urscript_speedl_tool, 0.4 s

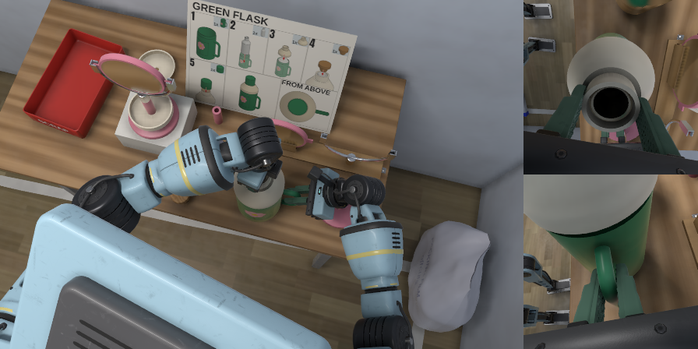R 71 1171 302, -72 68 13, 18 0 98, 14. L -8 1039 316, -2 100 1, 43 0 90, 55. Base. Camera 2024, 0 96 29, 100 0 0

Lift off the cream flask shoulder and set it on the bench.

speedl(in_tool([0.000, 0.000, 0.000, 0.00, 0.00, 0.00]), a=5) # right
rq_move(254) # right
speedl(in_tool([0.001, 0.000, 0.000, 0.00, 0.01, -0.54]), a=5) # left
rq_move(150) # left
set_base([0.000, 0.000, 0.000])
